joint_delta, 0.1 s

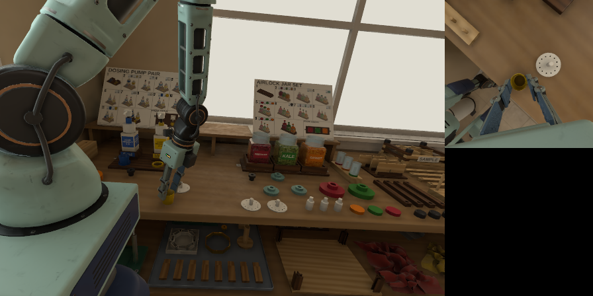R joints 52 33 21 136 24 15 -115, 349 -107 908, 15 25 -96, 84 -54 -1, 39. Torso joints 445. Base. Camera -260 -239 1289, 94 -4 -35, -2 -100 8

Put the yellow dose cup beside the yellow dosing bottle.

R500490500502501508502461 B500500500
